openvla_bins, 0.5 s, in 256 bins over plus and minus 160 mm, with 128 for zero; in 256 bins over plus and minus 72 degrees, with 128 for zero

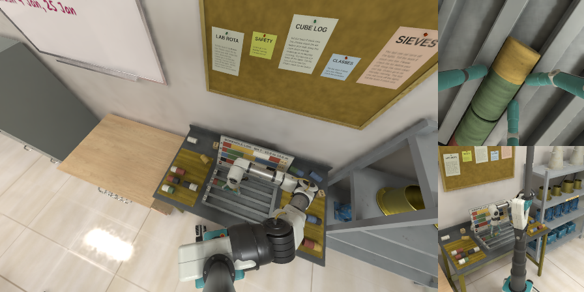R 91 299 1162, 0 48 88, -34 83 -45, 47, tips 0 -40 200, 19 16 198, -20 15 198. Base. Head -10 59. Camera 1191, 0 -51 -86

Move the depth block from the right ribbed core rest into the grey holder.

131 106 88 128 127 127 101 128 129 128 140 132 129 117 132 130 128 128 128 128 128
